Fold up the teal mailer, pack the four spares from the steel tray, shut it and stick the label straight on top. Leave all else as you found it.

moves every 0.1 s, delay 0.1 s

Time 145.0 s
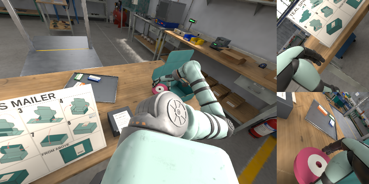C545 R557604370498600501407498536070t513498604i517577607m503584606e589582296 L400615187494598520526521406061t512498604i517424605m504423606e453568101 E424542

R540507522501510500500t500509501i501496500
R535515518500509500500t500489499i501507497m500499499
R525523513500508500500t500491499i500508497m500497499
R511516506501505499500t500499499i500505498m500496499
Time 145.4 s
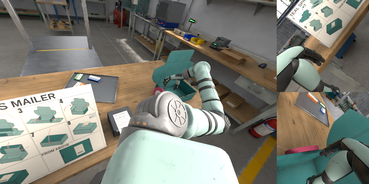C545 R573609378496600501413496549067t513499605i518576607m503581606e587584300 L400615187494598520526521406061t512498604i517424605m504423606e453568101 E424542

R502505501t500504500i500497500m500495500
Rt500505500i500495500m500495500
R501499499t500505500i500495500m500495500
Ri500496500m500495500
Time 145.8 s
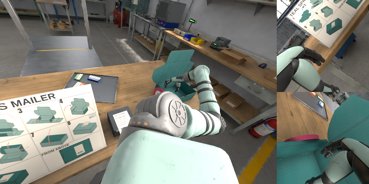C545 R574612379497600502414497551061t513501605i517575605m504575605e587585299 L400615187494598520526521406061t512498604i517424605m504423606e453568101 E424542

R500499500t500504500i500495500m500495500
Rt500504500m500495500
Rt500504500i500496500m500495500
Rt500504500i500495500m500495500
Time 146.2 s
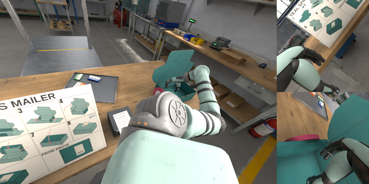C545 R574612379497600502414497551050t513507605i517570605m504569605e587585299 L400615187494598520526521406061t512498604i517424605m504423606e452568101 E424542

Rt500504500i500495500m500495500
Rt500504500i500495500m500495500
Rt500504500i500495500m500495500
Rt500504500i500495500m500495500
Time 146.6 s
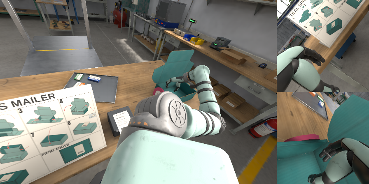C545 R574612379497600502414497551039t513511605i517564605m504562605e587585299 L400615187494598520526521406061t512498604i517424605m504423606e453568101 E424542

Rt500505500i500495500m500495500
Rt500505500i500494500m500495500
Rt500505500i500494500m500495500
Rt500505500i500494500m500495500
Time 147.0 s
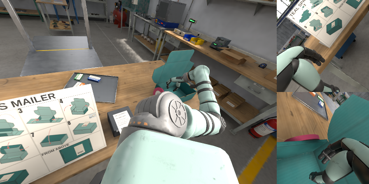C545 R574612379497600502414497551027t513516605i517557606m504556605e587585299 L400615187494598520526521406061t512498604i517424605m504423606e453568101 E424542

Rt500505500i500494500m500495500
Rt500505500i500494500m500495500
Rt499505500i500494500m500495500
Rt499505500i500494500m500495500
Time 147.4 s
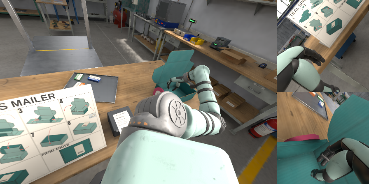C545 R574612379497600502414497551015t513522605i517550606m504550605e587585299 L400615187494598520526521406061t512498604i517424605m504423606e453568101 E424542

Rt500506500i500494500m500495500
Rt500506500i500494500m500495500
R500498500t500503500i500499500m500502500
R498495500501494499500t500495500i500511500m500511500
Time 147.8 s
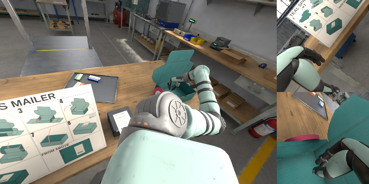C545 R574612379497600502414497551002t513529605i517543606m504544606e587585299 L400615187494598520526521406061t512498604i517424605m504423606e453568101 E424542

R495491500502486497500t500490500i500517501m500515500
R493489499502482496500i500516500
R492490498502482496500i500508499
R491492497502482496500
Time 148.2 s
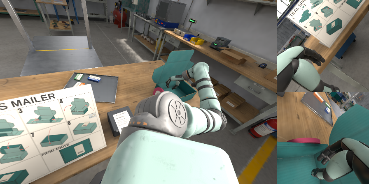C545 R572608379501600505405500532025t513520605i517559606m504558606e588581303 L400615187494598520526521406061t512498604i517424605m504423606e453568101 E424542

R490493496502482496500
R489494496503482496500
R489495496503482496500e499497506
R489497496502482497500e498498508
